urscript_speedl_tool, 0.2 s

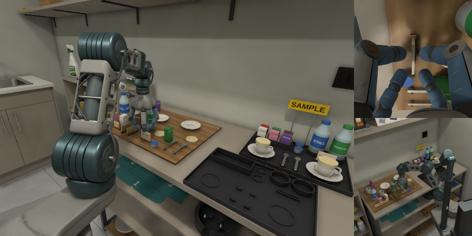R -142 371 771, 0 100 0, 99 0 14, 34, tips 0 -26 157, 26 0 158, 0 26 158, -26 0 158. Base. Camera 1319, 1 39 92, 100 -3 0

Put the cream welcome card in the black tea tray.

speedl(in_tool([-0.012, 0.010, 0.020, 0.00, 0.02, 0.00]), a=5)
rq_move(214)
set_thumb([0.000, 0.019, -0.002])
set_index([-0.029, 0.000, -0.008])
set_middle([0.000, -0.029, -0.008])
set_ring([0.029, 0.000, -0.008])
set_base([0.000, 0.000, 0.00])
